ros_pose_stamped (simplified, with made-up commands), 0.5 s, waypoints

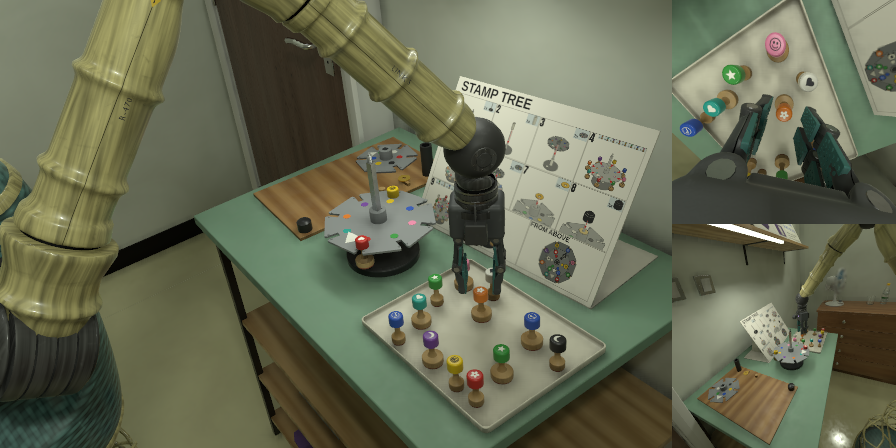R 665 -435 91, -1 0 -100, 57 -82 0, 40. Base. Camera -14 -983 779, 51 67 -54, 73 -67 -15
pose: {position: {x: 0.6654, y: -0.4349, z: 0.0911}, orientation: {x: -0.954, y: -0.299, z: 0.003, w: 0.000}}
gripper: {position: 0.0400}
base: {forward: 0.0000, left: 0.0000, turn_left: 0.000}

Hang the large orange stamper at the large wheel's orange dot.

pose: {position: {x: 0.6657, y: -0.4349, z: 0.0668}, orientation: {x: -0.954, y: -0.299, z: 0.002, w: 0.000}}
